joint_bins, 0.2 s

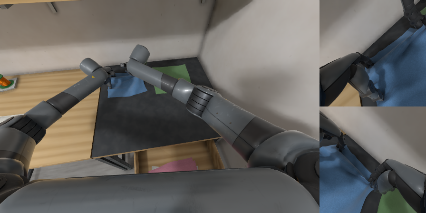R joints 62 2 -54 49 25 -60 48, 710 95 861, -1 0 -100, 98 18 -1, 0, tips 15 46 121, 24 56 125, 6 60 122, -14 43 56. L joints 39 47 -47 79 38 -51 41, 700 283 816, 0 0 -100, -100 -1 0, 85, tips 17 3 124, 28 -96 125, 6 -101 125, -13 -40 67. Torso joints 648. Base. Head -3 57. Camera 119 -4 1389, 54 -3 -84, -5 -100 0

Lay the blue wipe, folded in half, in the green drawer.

128 128 128 128 128 128 128 0 128 128 128 128 128 128 128 128 128 128 128 128 128 128 128 128 128 128 128 245 128 131 128 128 125 128 128 126 127 128 128 128 128 128 128 128 128 128
